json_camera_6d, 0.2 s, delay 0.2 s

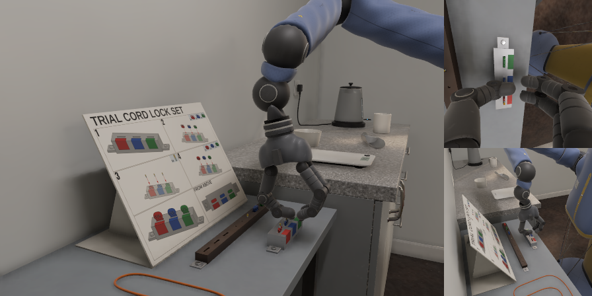R 159 145 790, 22 97 6, 86 -17 -48, 8, tips 0 -16 158, 15 14 160, -15 14 160. Camera 334, 1 -98 -18
{"arm": {"position": [0.159, 0.145, 0.790], "rotation": [0.460, -0.158, 0.874, 0.860, -0.166, -0.482], "gripper": 0.008, "thumb": [0.000, -0.016, 0.158], "index": [0.015, 0.014, 0.160], "middle": [-0.015, 0.014, 0.160]}}

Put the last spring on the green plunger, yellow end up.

{"arm": {"position": [0.151, 0.135, 0.794], "rotation": [0.396, -0.168, 0.903, 0.897, -0.139, -0.420], "gripper": 0.008, "thumb": [0.000, -0.016, 0.158], "index": [0.015, 0.014, 0.160], "middle": [-0.015, 0.015, 0.160]}}
